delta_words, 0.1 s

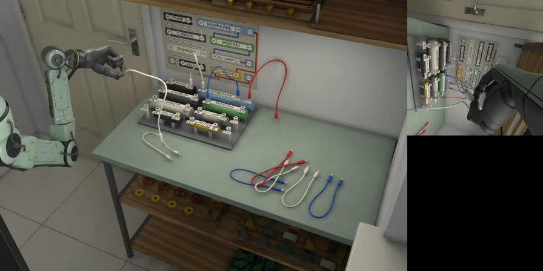R -325 874 1396, 87 47 -16, 18 0 98, 0, tips 23 46 130, 27 64 130, 8 54 75, -14 52 67. Base. Camera 1249, -3 65 76, 100 4 0

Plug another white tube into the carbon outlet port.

R right 0 open 1t501512493i501490494m500500500r500500500 B520501560
